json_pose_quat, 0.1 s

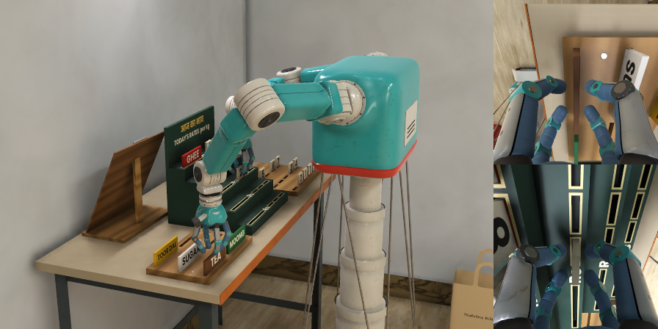R 436 -20 921, 0 1 -100, -72 70 1, 33, tips 0 -24 123, 23 0 123, 0 23 123, -23 0 123. L 304 482 860, 0 0 -100, 70 72 0, 34, tips 0 23 123, 23 0 123, 0 -24 123, -24 0 123. Base. Camera -454 2049 1618, 37 -88 -29, -92 -38 -1
{"right": {"position": [0.436, -0.020, 0.921], "rotation": [0.000, -0.390, 0.921, 0.004], "gripper": 0.033, "thumb": [0.000, -0.024, 0.123], "index": [0.023, 0.000, 0.123], "middle": [0.000, 0.023, 0.123], "ring": [-0.023, 0.000, 0.123]}, "left": {"position": [0.304, 0.482, 0.860], "rotation": [0.000, 0.377, 0.926, -0.001], "gripper": 0.034, "thumb": [0.000, 0.023, 0.123], "index": [0.023, 0.000, 0.123], "middle": [0.000, -0.024, 0.123], "ring": [-0.024, 0.000, 0.123]}, "base": [0.000, 0.000, 0.000]}

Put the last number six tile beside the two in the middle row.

{"right": {"position": [0.436, -0.021, 0.932], "index": [0.024, 0.000, 0.123]}, "left": {"thumb": [0.000, 0.024, 0.123], "ring": [-0.023, 0.000, 0.124]}}
